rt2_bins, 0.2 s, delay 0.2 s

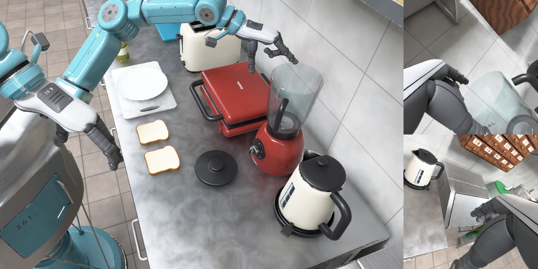R 407 50 458, 0 0 -100, 100 0 0, 96, tips 15 -12 123, 21 106 124, 4 106 125. L 611 533 382, 42 7 -90, -89 -16 -43, 71, tips 15 12 123, 15 -105 124, 6 -43 76. Camera 732 -179 882, -28 60 -75, 91 42 0

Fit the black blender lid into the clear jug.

0 128 128 128 128 128 128 0 128 128 128 128 128 128 128 128 128 115 109 128 124 128 132 117 128 128 128 128 130 128 128 128 128
